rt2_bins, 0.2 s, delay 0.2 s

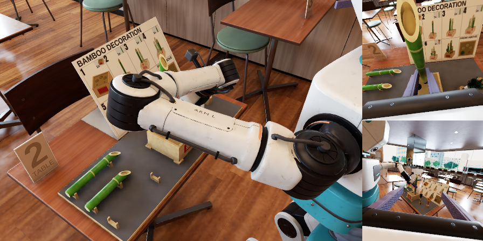R 326 -385 1084, 45 89 -7, 89 -45 -2, 128. L 532 188 869, 68 24 -70, 34 -94 0, 23. Base. Camera -74 598 1464, 59 -46 -67, -61 -79 0

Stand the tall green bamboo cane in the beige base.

0 128 128 128 128 128 128 0 128 128 123 128 128 128 255 128 128 128
